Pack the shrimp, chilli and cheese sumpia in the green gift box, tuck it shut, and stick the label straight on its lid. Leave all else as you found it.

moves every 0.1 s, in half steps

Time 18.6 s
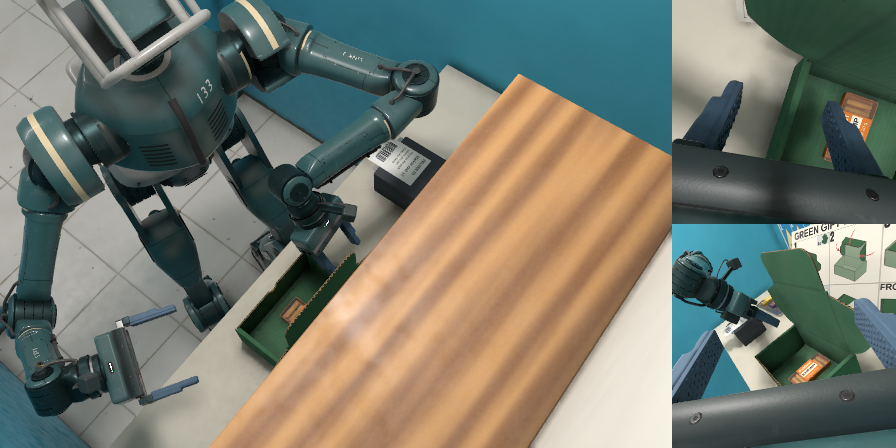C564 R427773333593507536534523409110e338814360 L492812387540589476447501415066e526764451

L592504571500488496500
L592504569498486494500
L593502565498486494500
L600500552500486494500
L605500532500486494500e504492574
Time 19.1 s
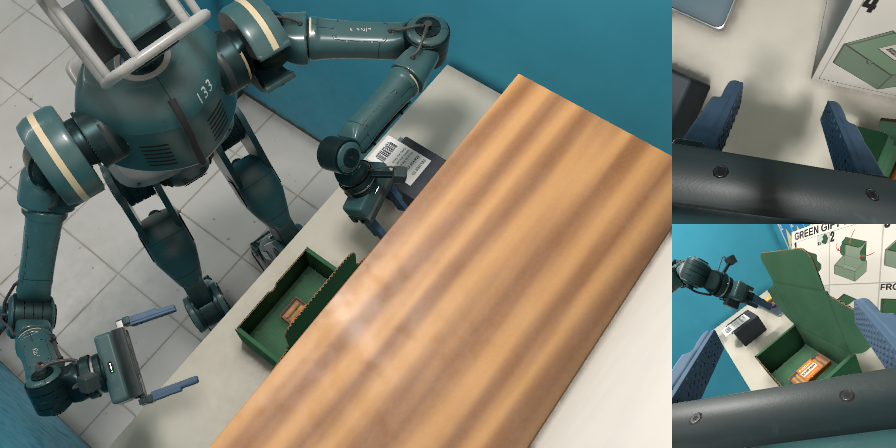C564 R427773333593507536534523409110e338814360 L517812404546586480457502410066e532765478

L606502502500488494500e499494542
L604504476498490494500e499508510
L604508472498488494500
L603512480498486494500
L603512488498488494500
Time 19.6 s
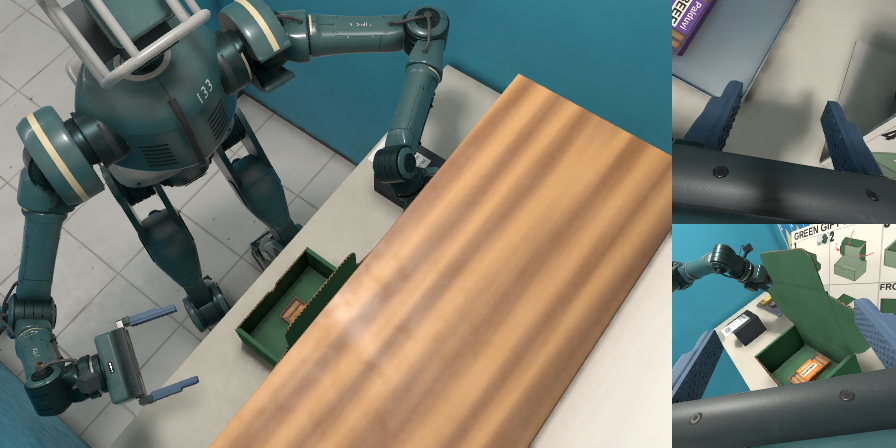C564 R427774333593507536534523409110e338814360 L544814400552584484468502405066e532766482

L602514490498488494500
L602514492498488494500
L600512494498490494500
L600512494498490496500
L602514494498490496500
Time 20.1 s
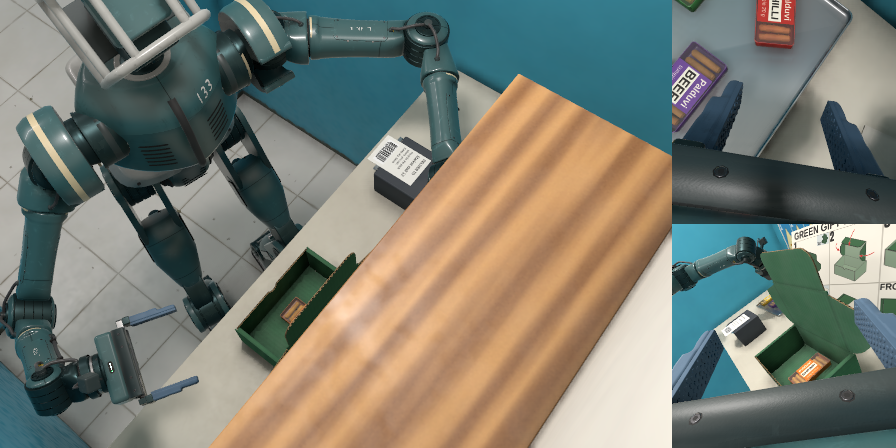C564 R427774333593507536534523409110e338814360 L572818398557581488478502403066e532768479

L600514494498490494500
L600514494498488494500e497500458
L598514494498488494500e494504450
L596512492498490494500e491510441
L578512494498492496500
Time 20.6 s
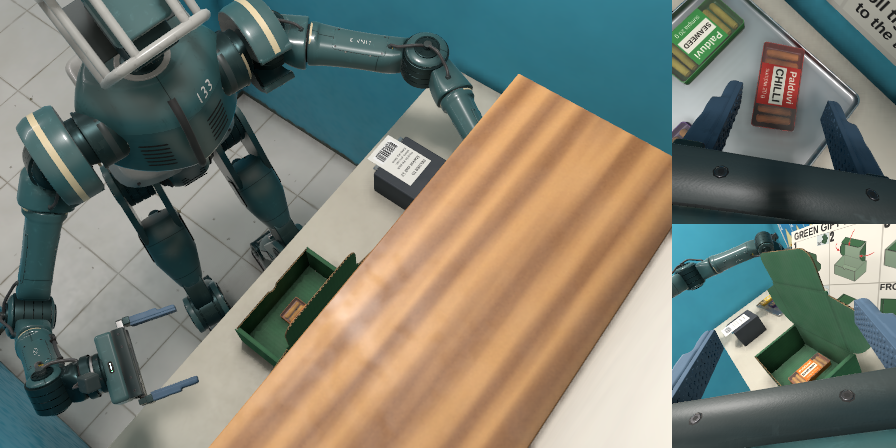C564 R427773333593507536534523409110e338814360 L598821397561579493488501401066e530770467

L556508494498494496500
L530506494
hold
hold
hold
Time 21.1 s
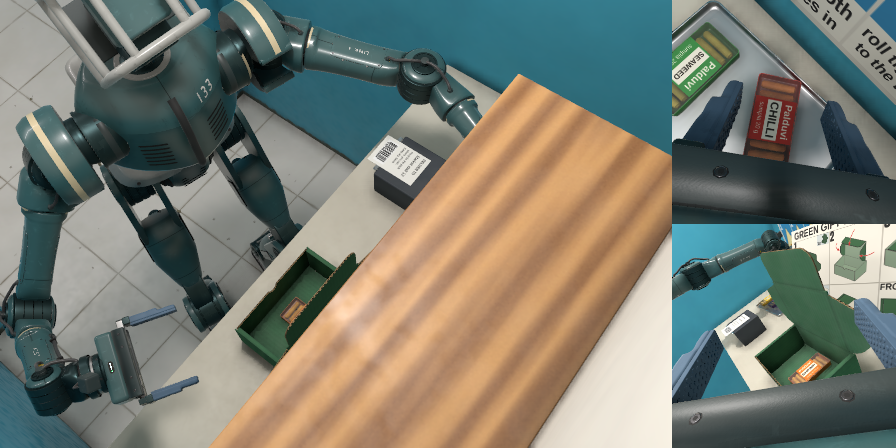C564 R427774333593507536534523409110e338814360 L606822396563578494490500400066e529771460

L500500500
hold
L500512500
L500534502
L502548502
L502552502500498500500
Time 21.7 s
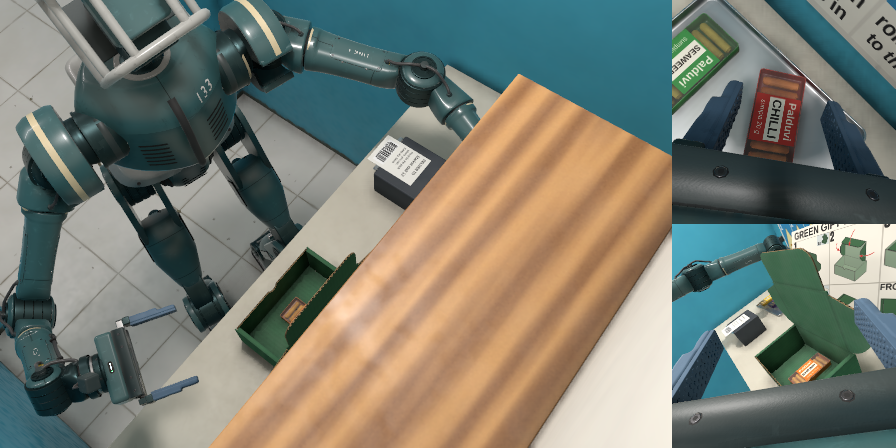C564 R427774333593507536534523409110e338814360 L606828396563578494490500400066e528774460

L500546500
L500540502
L500534500
L500536502
L500526500
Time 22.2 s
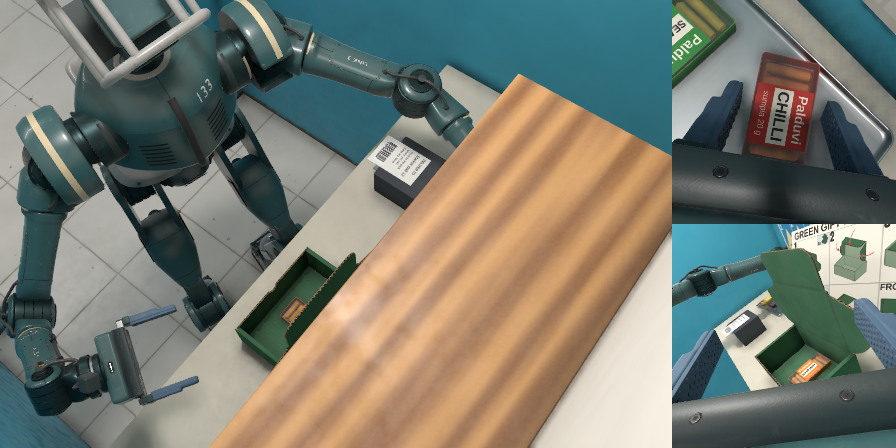C564 R427774333593507536534523409110e338814360 L606839397563578495491500400066e527779457

L500514500
hold
hold
L500498500500500500482
hold
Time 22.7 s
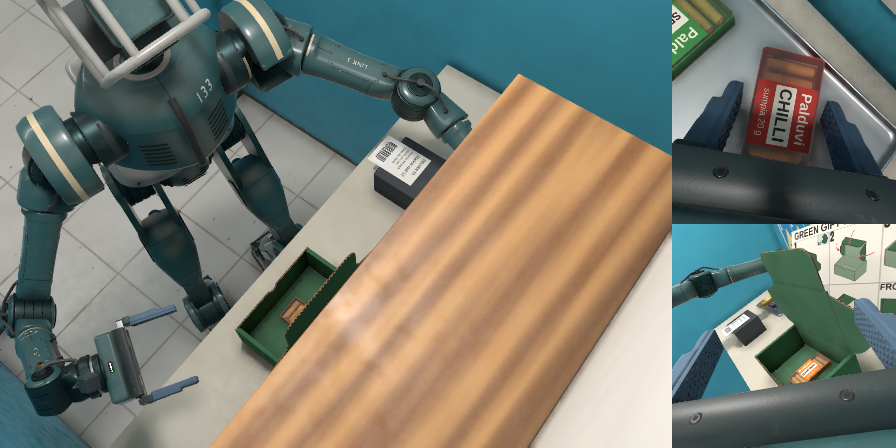C564 R427774333593507536534523409110e338814360 L606841397563578495491500400061e526780456

L500500500
hold
hold
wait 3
L500478500
L500452500
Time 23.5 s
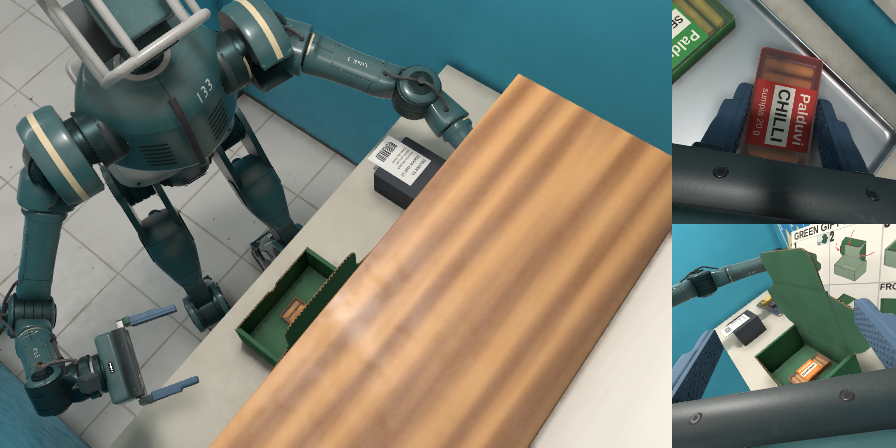C564 R427774333593507536534523409110e338814360 L606839396563578495491500400051e526779457

L500428500
L494424498
L468430499500504500500
L438442497500506500500
L411464497500508500500
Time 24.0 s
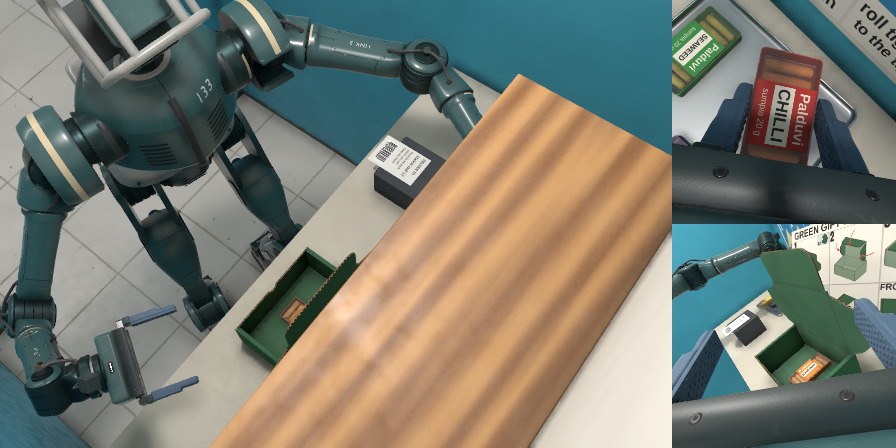C564 R427773333593507536534523409110e338814360 L597820396563577493488500401051e530771466

L397488494500512500500
L391502495500512502500e506490546
L391506495500512502500
L393504492500510500500
L391506493500510500500
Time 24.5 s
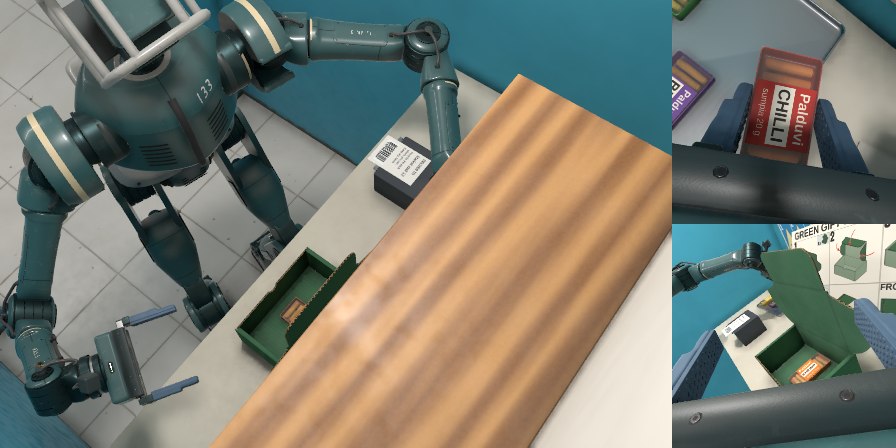C564 R427774333593507536534523409110e338814360 L572820396562577486479500402051e532769477

L391506493500512502500
L393506494500512502500
L391506497500512502500
L391506497500512500500
L392506503500512500500e499502484
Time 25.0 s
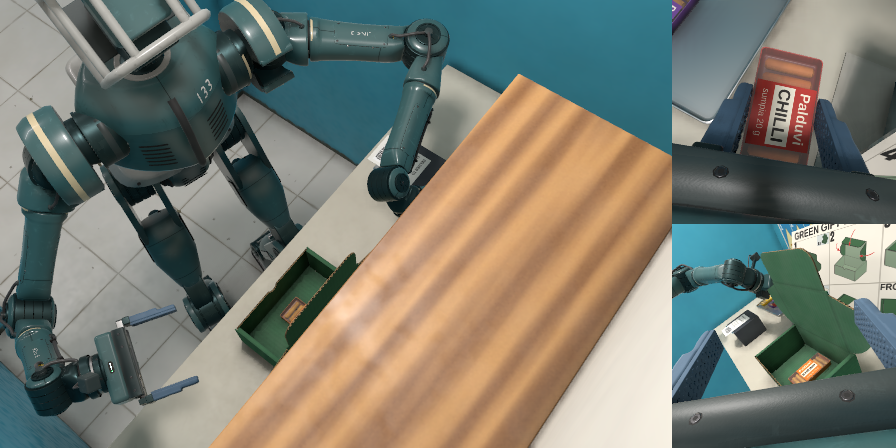C564 R427774333593507536534523409110e338814360 L541821395560577479467500406051e531771478

L393506512502512502500e499500484
L398504524502512502500e499502492
L398502534500510500500
L400500532500510500500
L399496518500512502500
